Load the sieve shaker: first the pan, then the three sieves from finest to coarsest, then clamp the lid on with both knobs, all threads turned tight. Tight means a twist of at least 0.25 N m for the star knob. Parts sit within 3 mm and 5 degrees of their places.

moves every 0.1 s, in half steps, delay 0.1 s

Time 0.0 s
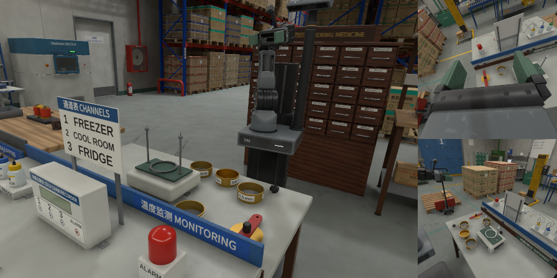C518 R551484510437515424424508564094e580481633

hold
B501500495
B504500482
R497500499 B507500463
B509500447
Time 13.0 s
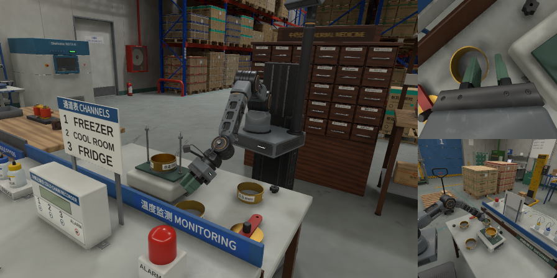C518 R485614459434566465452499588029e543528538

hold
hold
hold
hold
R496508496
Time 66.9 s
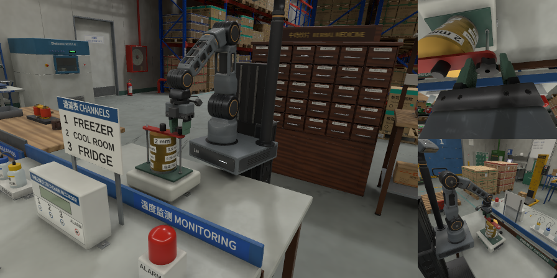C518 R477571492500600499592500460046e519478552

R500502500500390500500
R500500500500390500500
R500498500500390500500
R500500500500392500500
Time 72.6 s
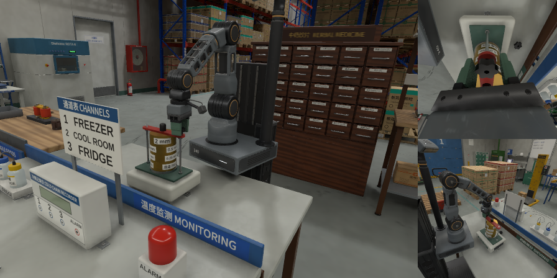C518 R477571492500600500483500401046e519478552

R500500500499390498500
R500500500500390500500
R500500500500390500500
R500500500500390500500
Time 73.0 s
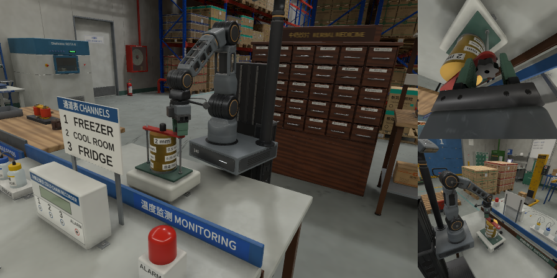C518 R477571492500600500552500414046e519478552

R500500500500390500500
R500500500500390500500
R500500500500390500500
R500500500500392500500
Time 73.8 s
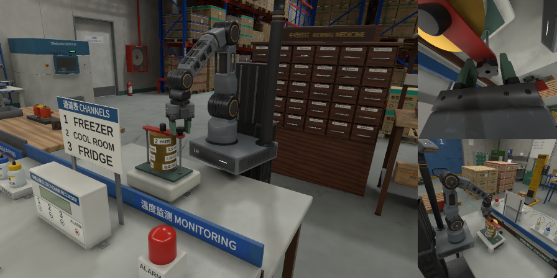C518 R477571492500600500582500557046e519478552

R500500500498390501500
R502500499500390500500
R500500500500390500500
R500500500500390500500
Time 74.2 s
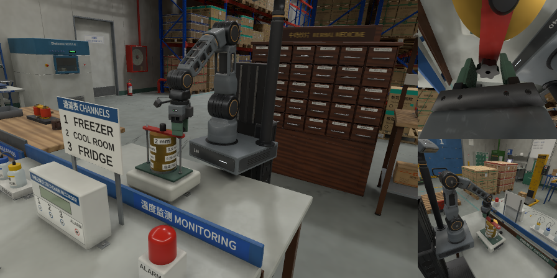C518 R477571492500600499504501600046e519478552

R500500500500390500500
R500500500500398500460
R500500500500432500460
R500500500500476500460
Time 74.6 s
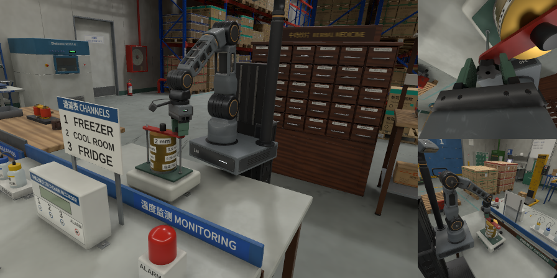C518 R477571492500600500442500582045e519478552

R500500500500536500460
R499500498500584500500
R499500498500606500500
R499500498500612500500
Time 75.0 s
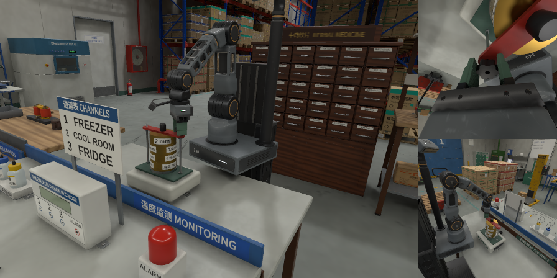C518 R477571493500600500483500598036e519478552

R499500498500612500500
R499500498500612500500
R499500498500612500500
R499500498500610500500
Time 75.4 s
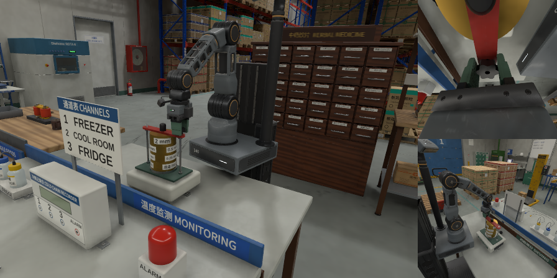C518 R477571493500600499552500585036e519478552

R499500498500610500500
R499500498500610500500
R498500496502612499500
R498500496502612499500
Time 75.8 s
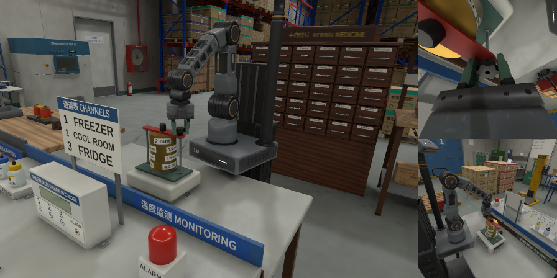C518 R478572493500600499598500521036e519478552

R498500496500610500500
R498500496500610500500
R498500496500612500500
R498500496500612500500
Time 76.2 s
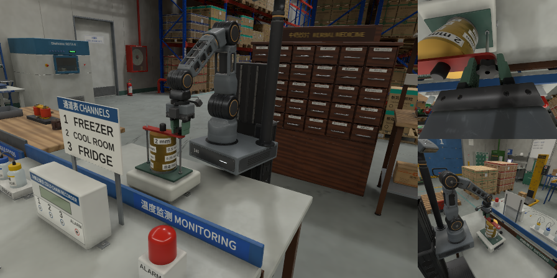C518 R478572493500600500582500443036e519478552

R496500497500610500500
R496500497500610500500
R496500497501612502500
R496500497501612502500
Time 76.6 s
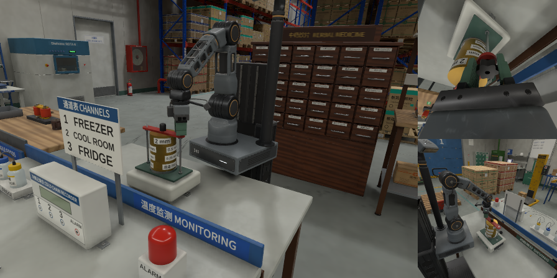C518 R478572493500600499514499401036e519478552

R497500499502610499500
R497500499502610499500
R497500499502612499500
R497500499502612499500
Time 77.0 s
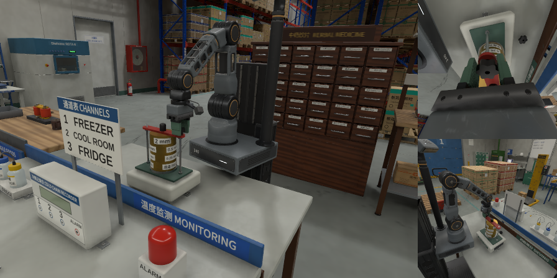C518 R478572493500600499438499422036e519478552

R497500499502610499500
R497500499502610499500
R497500499500612500500
R497500499500604500510
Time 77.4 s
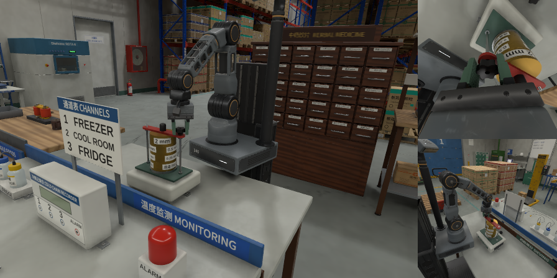C518 R478572492499600499400499502036e519478552

R497500499499570498500
R497500499499532498500
R500500500500510500500
hold
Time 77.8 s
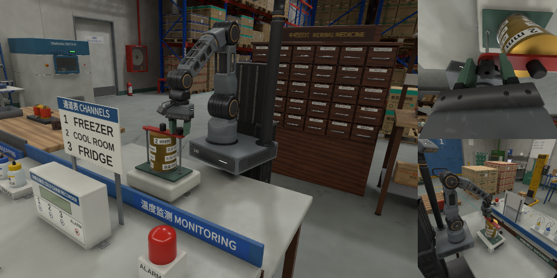C518 R477572492500600499406500534046e519478552

R500500500
hold
hold
hold
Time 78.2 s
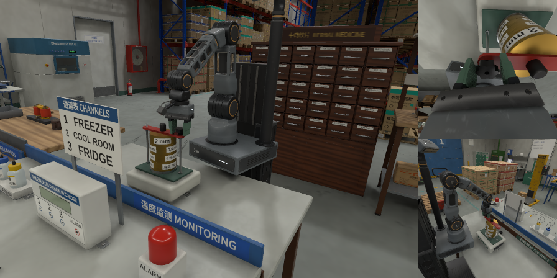C518 R477572492500600499406500534046e519478552

R500500500500456500500
R500500500500410500500
R500500500500392500500
R500500500500390500500
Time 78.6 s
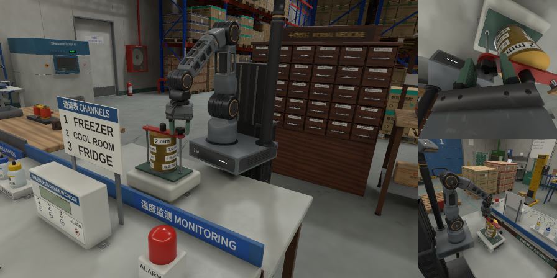C518 R477572492500600499400500493046e519478552

R500500500500390500500
R500500500500390500500
R500500500500390500500
R500498500500390500500
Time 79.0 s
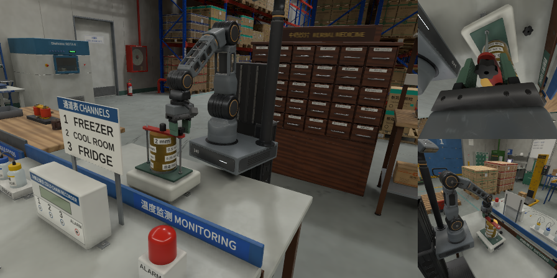C518 R477572492500600499437499422046e519478552

R500498500500390500500
R500500500500392500500
R500500500500392500500
R500500500500390500500
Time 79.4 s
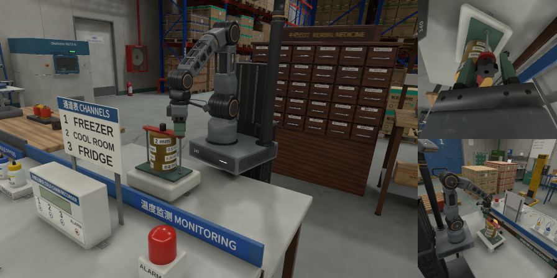C518 R477572492499600499523499403046e519478552

R500500500500390500500
R500500500500390500500
R500500500500390500500
R500500500500390500500
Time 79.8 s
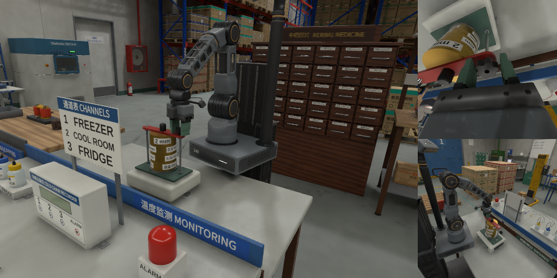C518 R477572492500600499582500442046e519478552

R500500500500390500500
R498500501500390500500
R498500501500390500500
R500500500500392500500
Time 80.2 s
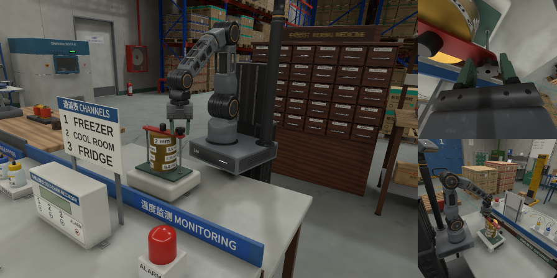C518 R477572492500600499595500530046e519478552

R500500500500392500500
R500500500500390500500
R500500500500390500500
R500500500500390500500
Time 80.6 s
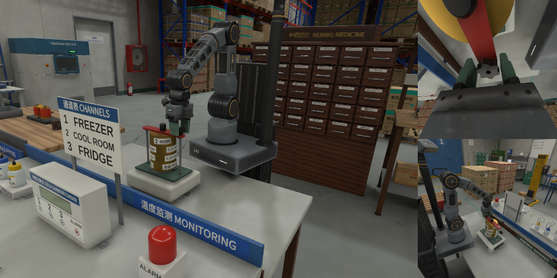C518 R477572492500600500553500585046e519478552

R500500500498390501500
R500500500498390501500
R501500502500390500500
R500500500500398500460
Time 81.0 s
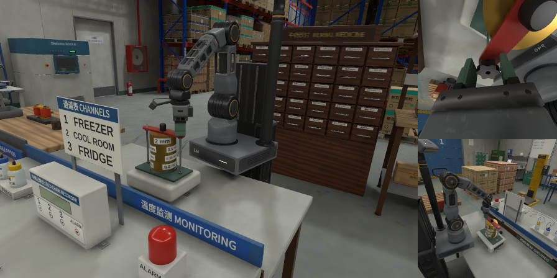C518 R477572492500600499474501596046e519478552

R500500500500432500460
R500500500500476500460
R500500500500536500500
R500500500500584500460
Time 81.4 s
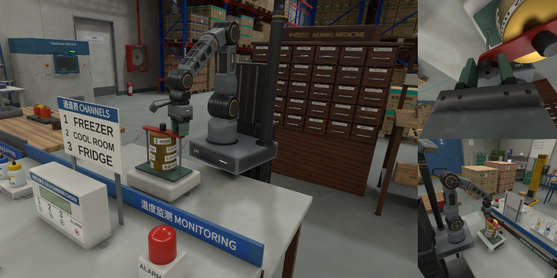C518 R477572492500600499447500585037e519478552

R500500500500606500500
R500500500500610500500
R500500500500610500500
R501500497500610500500
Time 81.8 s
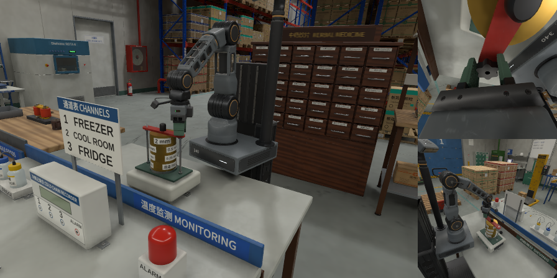C518 R477572493500600499524501597037e519478552

R501500497500610500500
R501500497500610500500
R501500497500610500500
R500500496500610500500
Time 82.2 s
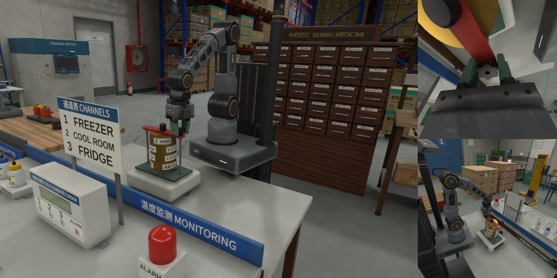C518 R477572493500600499582501557037e519478552

R498500496500610500500
R498500496500610500500
R498500496500610500500
R498500496499610498500
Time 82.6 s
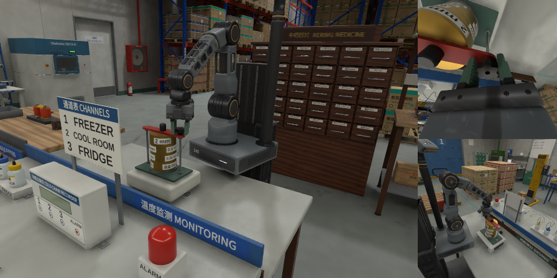C518 R478572493499600500595501470037e519478552

R498500496499610498500
R498500496499610498500
R498500496499608498500
R496500497499610498500
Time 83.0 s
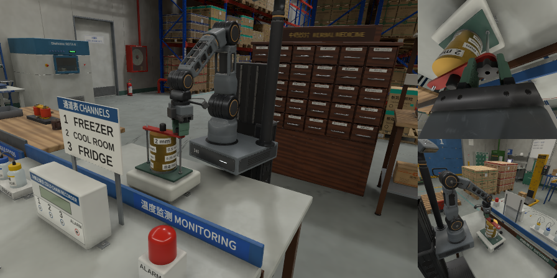C518 R478572493500600500543500410037e519478552

R496500497500610500500
R496500497500610500500
R496500497500610500500
R496500497500610500500
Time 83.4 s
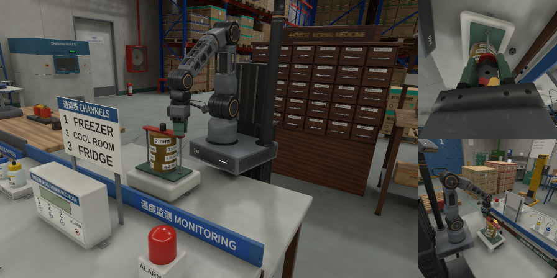C518 R478572493500600500473500404037e519478552

R497500499500610500500
R497500499500610500500
R497500499500610500500
R497500499500610500500
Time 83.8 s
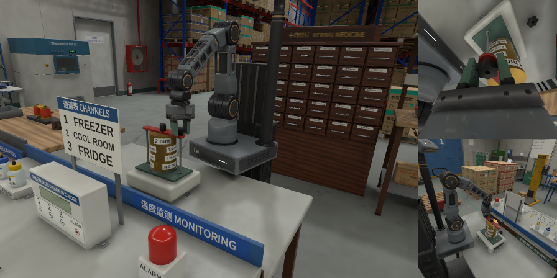C518 R478572492500600499407500463037e519478552

R498500501500610500500
R498500501500602500510
R498500501500568500509
R498500501502532499500
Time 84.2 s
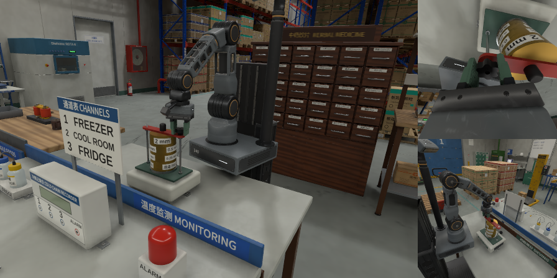C518 R477572492500600499404500527037e519478552

hold
R500500500500502500500
hold
hold
